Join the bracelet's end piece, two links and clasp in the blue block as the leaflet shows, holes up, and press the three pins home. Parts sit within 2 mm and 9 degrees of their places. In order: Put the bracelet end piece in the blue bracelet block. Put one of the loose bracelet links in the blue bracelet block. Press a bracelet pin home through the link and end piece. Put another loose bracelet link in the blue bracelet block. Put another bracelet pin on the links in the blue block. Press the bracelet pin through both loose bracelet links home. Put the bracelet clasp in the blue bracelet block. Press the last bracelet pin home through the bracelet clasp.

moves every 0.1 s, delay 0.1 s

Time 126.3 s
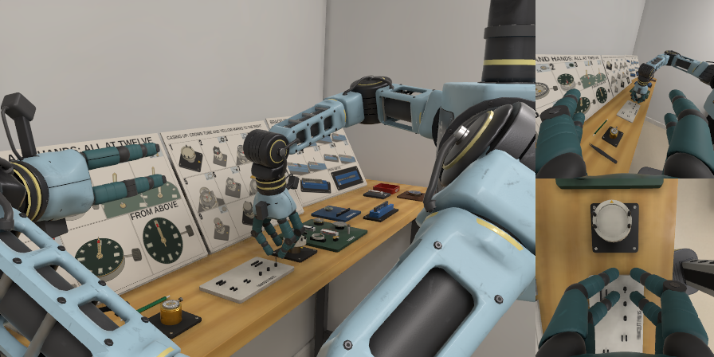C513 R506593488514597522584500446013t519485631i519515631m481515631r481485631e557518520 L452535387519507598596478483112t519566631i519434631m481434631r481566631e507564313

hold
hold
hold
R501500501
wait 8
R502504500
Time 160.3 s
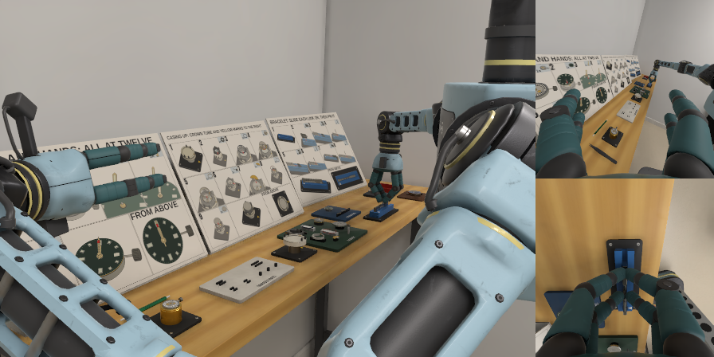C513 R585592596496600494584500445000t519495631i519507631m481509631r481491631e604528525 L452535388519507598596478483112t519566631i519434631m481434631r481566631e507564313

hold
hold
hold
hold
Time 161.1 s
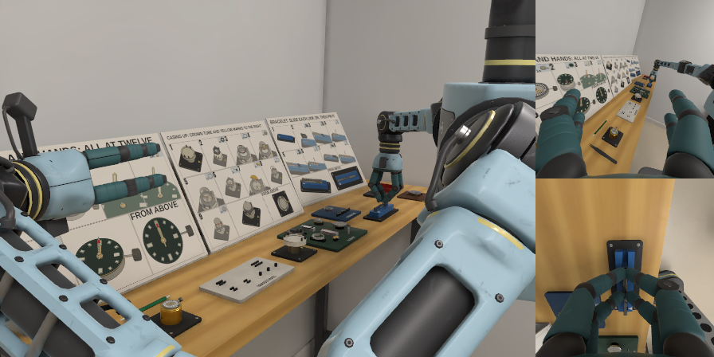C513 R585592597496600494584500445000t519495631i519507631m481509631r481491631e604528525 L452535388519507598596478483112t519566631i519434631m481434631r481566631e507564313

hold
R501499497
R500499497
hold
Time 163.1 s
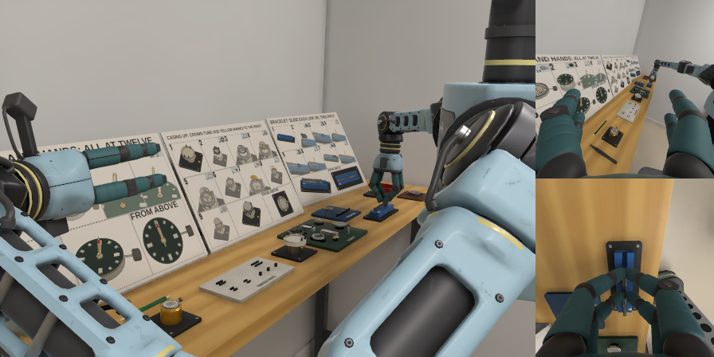C513 R585593597496600494584500445000t519495631i519507631m481509631r481491631e604528526 L452535388519507598596478483112t519566631i519434631m481434631r481566631e507564313

hold
hold
hold
Rm500502500r500498500
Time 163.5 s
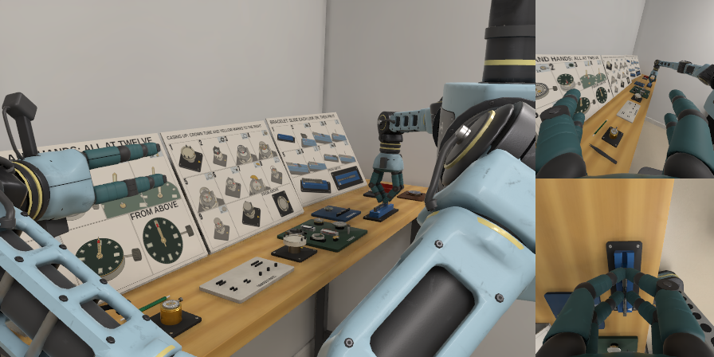C513 R585593597496600494584500445000t519495631i519507631m481509631r481491631e604528526 L452535388519507598596478483112t519566631i519434631m481434631r481566631e507564313

hold
Rm500502500
hold
hold
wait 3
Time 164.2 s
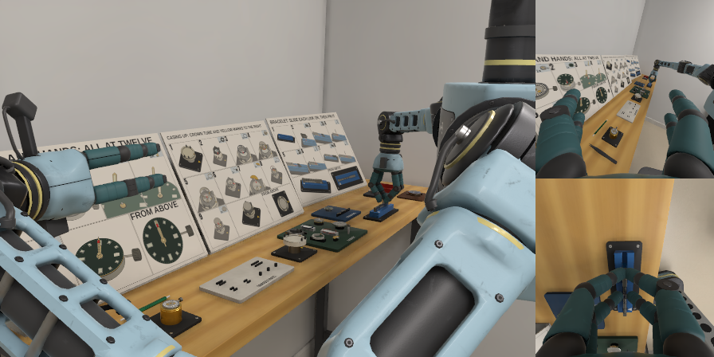C513 R585593597496600494584500445000t519495631i519507631m481511631r481489631e604528526 L452535388519507598596478483112t519566631i519434631m481434631r481566631e507564313

hold
R502498500
R503499502501500499500
R504499504
R504501504
R504502503
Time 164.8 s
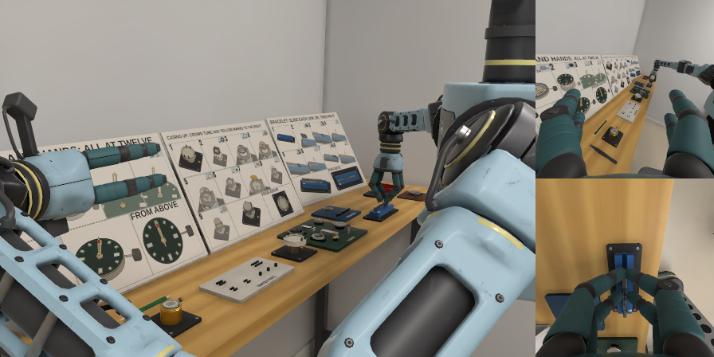C513 R586593598497600495584500445000t519495631i519507631m481511631r481489631e601527526 L452535388519507598596478483112t519566631i519434631m481434631r481566631e507564313

R502503502
R501502500
R500500498
R500499497
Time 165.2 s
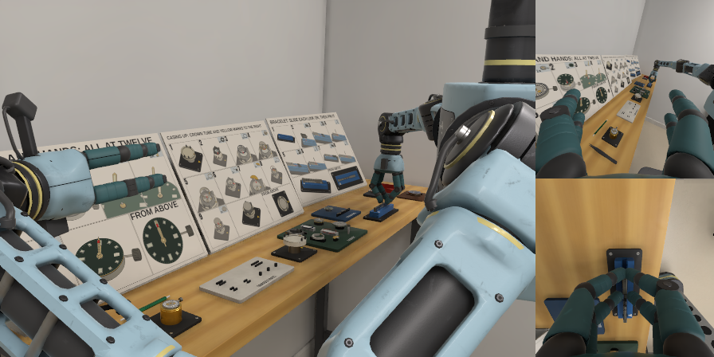C513 R586594599497600495584500445000t519495631i519507631m481511631r481489631e599527527 L452535388519507598596478483112t519566631i519434631m481434631r481566631e507564313

R499499496
hold
hold
hold
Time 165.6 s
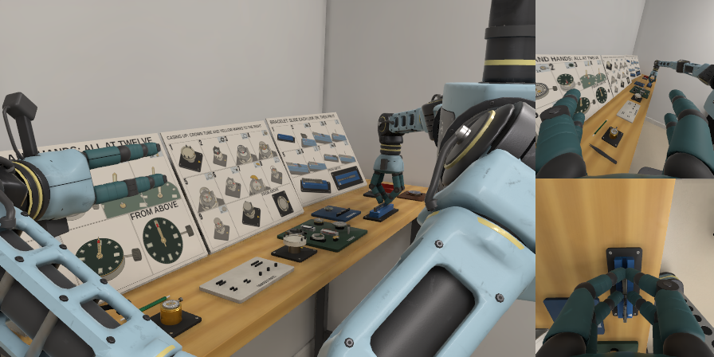C513 R586594598497600495584500445000t519495631i519507631m481511631r481489631e600527526 L452535388519507598596478483112t519566631i519434631m481434631r481566631e507564313

hold
hold
hold
hold
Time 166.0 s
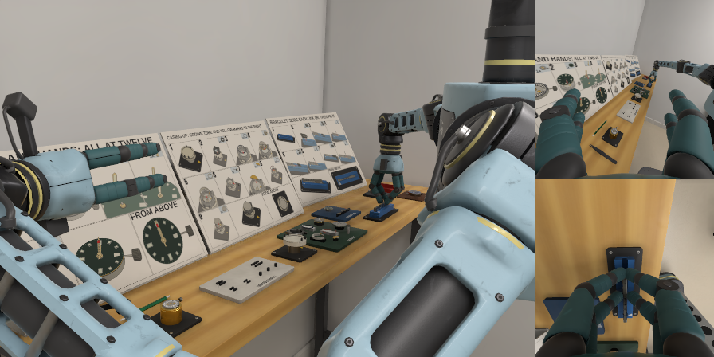C513 R586594598497600495584500445000t519495631i519507631m481511631r481489631e601527526 L452535388519507598596478483112t519566631i519434631m481434631r481566631e507564313

R501498499
R502496500501500500500
R502490500502500499500
R501485498503500498500
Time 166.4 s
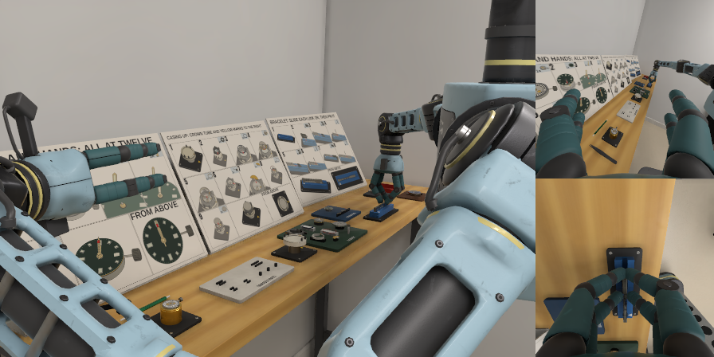C513 R586593599497600496584500445000t519495631i519507631m481511631r481489631e601527526 L452535388519507598596478483112t519566631i519434631m481434631r481566631e507564313

R501482494504500497500
R501483488505500496500
R501488476508500495500
R501493466510500494500
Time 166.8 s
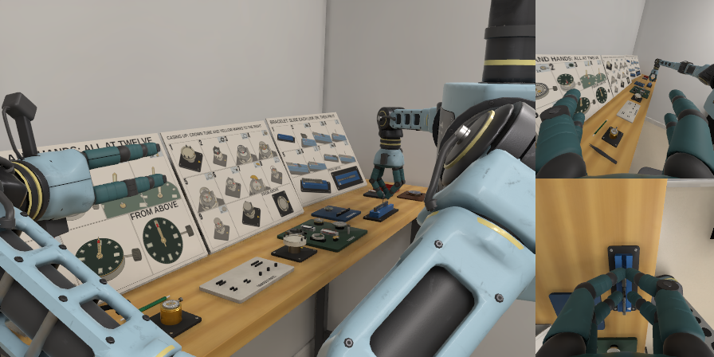C513 R586588597501600500584500445000t519495631i519507631m481511631r481489631e612531523 L452535388519507598596478483112t519566631i519434631m481434631r481566631e507564313

R501496462510500494500
R501497465508500494500
R501498473505500496500
R501499482503500497500
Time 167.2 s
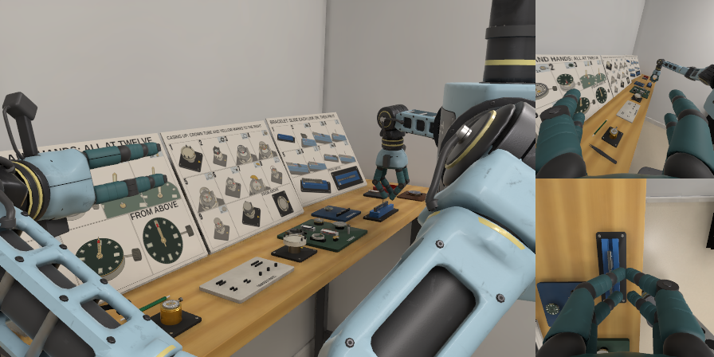C513 R587587586508599513584500445000t519495631i519507631m481511631r481489631e626537514 L452535388519507598596478483112t519566631i519434631m481434631r481566631e507564313

R501500490
hold
hold
hold
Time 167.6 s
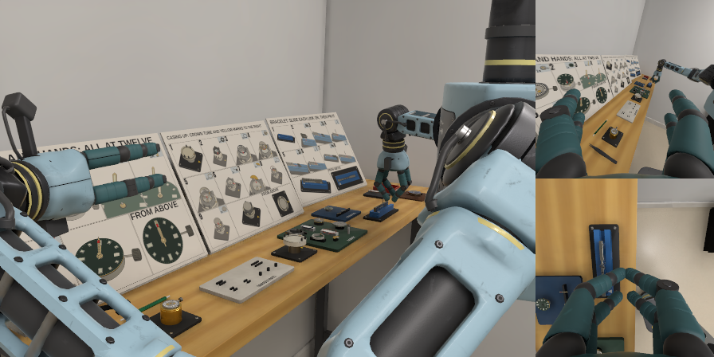C513 R587587582510599514584500445000t519495631i519507631m481511631r481489631e627537513 L452535388519507598596478483112t519566631i519434631m481434631r481566631e507564313

Rt500501501i500497501m500495500r500506500
Rt500500501i500498501
Ri500498500m500494500r500506500
Rt500503498i500495497m500496498r500504498
Ri500494497m500496498r500504498
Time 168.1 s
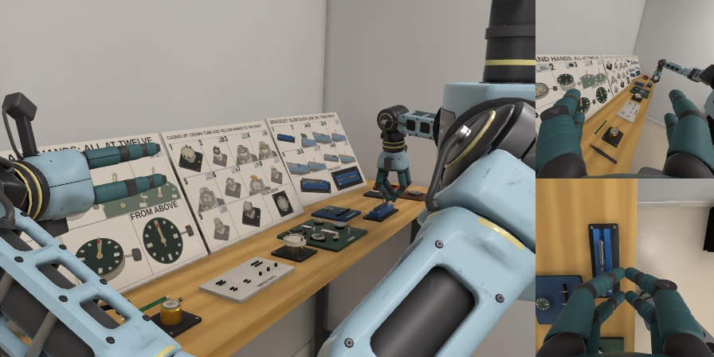C513 R587587582509599514584500445000t519494631i519507631m481507631r481494631e627537513 L452535388519507598596478483112t519566631i519434631m481434631r481566631e507564313

Rt500504498m500496498
Ri500493497m500495497r500505497
hold
R500499500501500501500m500495498r500505498
R501499503502500503500i500494497
R501499507504500506500
R502499510506500508500
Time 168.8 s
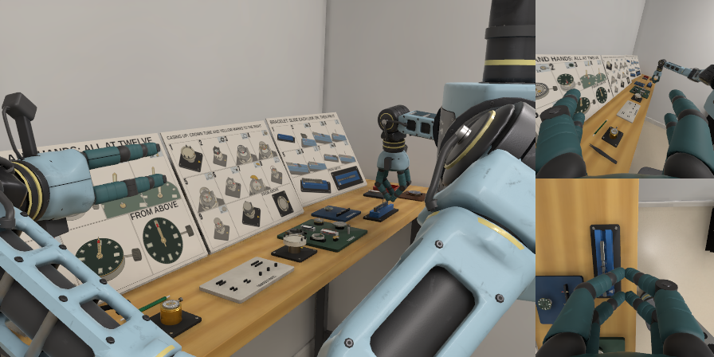C513 R587587584507599516584503446000t519494631i519507631m481507631r481494631e628538513 L452535388519507598596478483112t519566631i519434631m481434631r481566631e507564313

R502499512508500510500
R502499514508500511500t500503498i500495498
R502499515508500512500
R502500515508500512500
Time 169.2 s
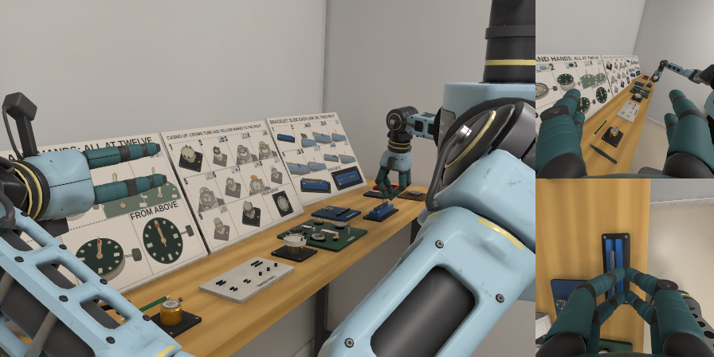C513 R587587589494597524582518446000t519494631i519507631m481507631r481494631e630540510 L452535388519507598596478483112t519566631i519434631m481434631r481566631e507564313

R502500514508500512500r500504498
R502500513508500511500m500496498
R502501510507500509500t500503499
R501502507505500507500t500502499e501510495
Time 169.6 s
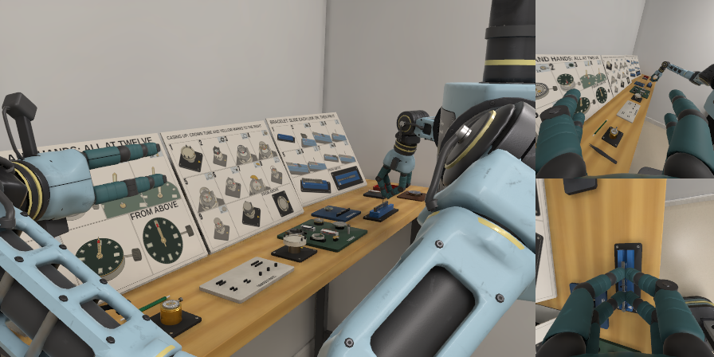C513 R587587594482593532579533449000t519494631i519507631m481507631r481494631e631542508 L452535388519507598596478483112t519566631i519434631m481434631r481566631e507564313

R501504504503500504500i500496498
R501505501
hold
hold
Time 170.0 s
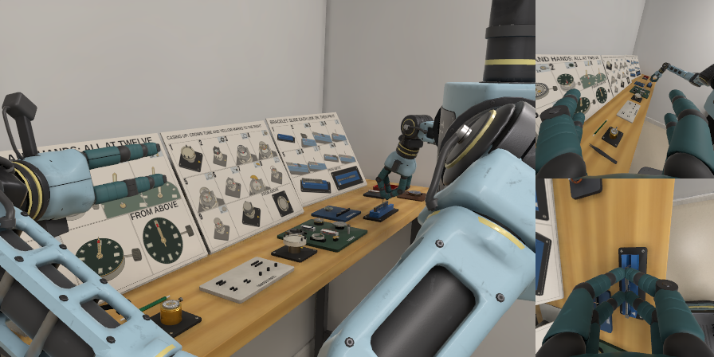C513 R587589595478591534578537449000t519494631i519506631m481507631r481494631e631545507 L452535388519507598596478483112t519566631i519434631m481434631r481566631e507564313

hold
R500500499
R500501499
R500502499
R500502499
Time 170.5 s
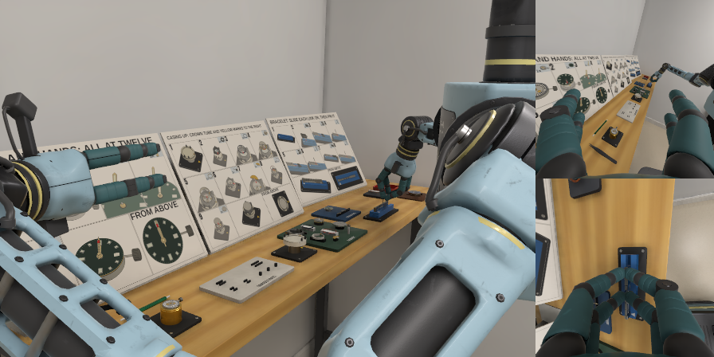C513 R587589595478591534578537450000t519494631i519507631m481507631r481494631e631545507 L452535388519507598596478483112t519566631i519434631m481434631r481566631e507564313

R500502499
R500502499r500503498
R500502499m500497498
R500503500
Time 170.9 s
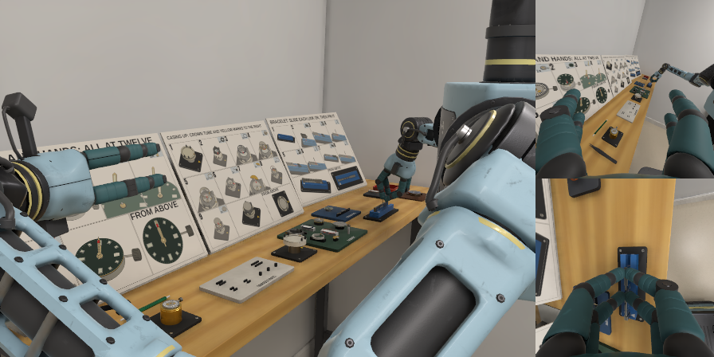C513 R586590595478591534578537450000t519494631i519507631m481507631r481493631e631545507 L452535388519507598596478483112t519566631i519434631m481434631r481566631e507564313

R501504500
R501505500t500502499i500497498
R501506499
R501506500
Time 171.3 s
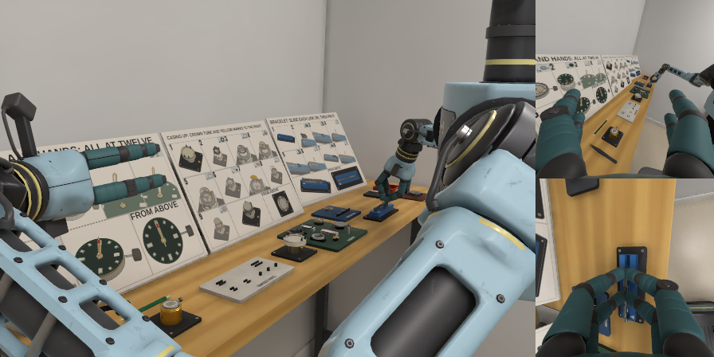C513 R586591595478591534578537449000t519494631i519507631m481507630r481493630e631545507 L452535388519507598596478483112t519566631i519434631m481434631r481566631e507564313

R501505500
R501506500
R501507500
R502508500
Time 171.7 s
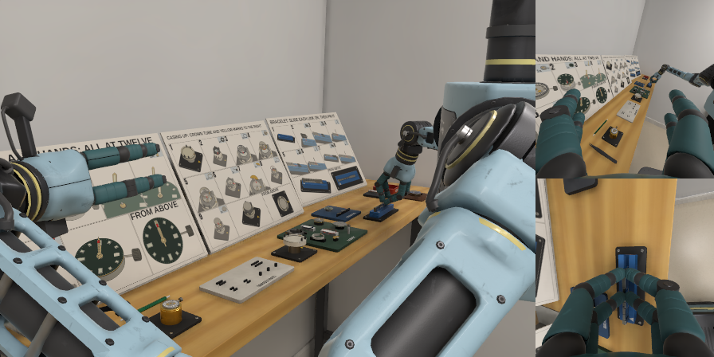C513 R586592595478591534578538450000t519494631i519507630m481507630r481493630e631545507 L452535387519507598596478483112t519566631i519434631m481434631r481566631e507564313

hold
R502506501m500497499
Rr500504499
hold
